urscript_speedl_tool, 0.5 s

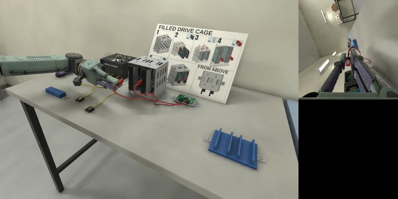R -114 263 546, 80 8 -60, 11 95 28, 12. Base. Camera 368, 2 51 86, 100 -4 0

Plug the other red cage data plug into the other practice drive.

speedl(in_tool([-0.074, 0.038, -0.029, 0.10, -0.20, -0.52]), a=5)
rq_move(237)
set_base([0.000, 0.000, 0.000])
